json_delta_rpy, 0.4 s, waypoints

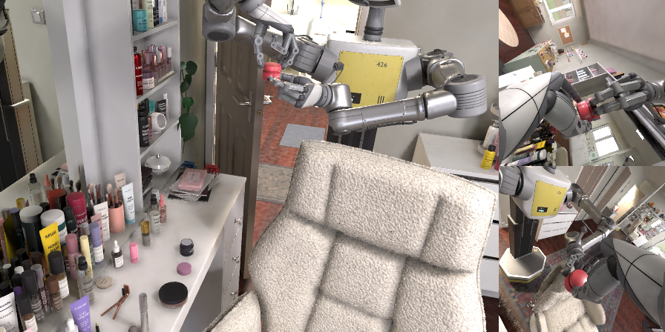R 561 -298 660, 0 0 -100, -37 93 0, 37, tips 14 24 134, 26 75 135, 7 78 136, -11 46 60. L 562 -291 624, 10 -93 34, -100 -8 6, 24, tips 14 -23 134, 15 -78 135, 7 -49 68, -11 -47 60. Camera 1656 -189 921, -88 -12 -45, -16 98 6

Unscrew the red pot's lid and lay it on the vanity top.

{"right": {"position": {"x": 0.5, "y": -0.4, "z": 14.2}, "rotation": {"roll": -0.1, "pitch": 0.1, "yaw": 0.0}, "grip": 0.21, "thumb": {"thumb_x": 2.0, "thumb_y": 28.1, "thumb_z": -8.1}, "index": {"index_x": -2.0, "index_y": -13.0, "index_z": -3.1}, "middle": {"middle_x": -0.1, "middle_y": -15.9, "middle_z": -5.0}, "ring": {"ring_x": 0.0, "ring_y": -0.8, "ring_z": 0.5}}, "left": {"position": {"x": -0.2, "y": 0.1, "z": -0.3}, "rotation": {"roll": 0.0, "pitch": -0.1, "yaw": 0.0}, "grip": 0.09, "thumb": {"thumb_x": 4.0, "thumb_y": -42.0, "thumb_z": -16.0}, "index": {"index_x": 8.3, "index_y": 43.4, "index_z": -17.8}, "middle": {"middle_x": 0.0, "middle_y": 0.8, "middle_z": 0.6}, "ring": {"ring_x": 0.0, "ring_y": 0.0, "ring_z": -0.1}}}
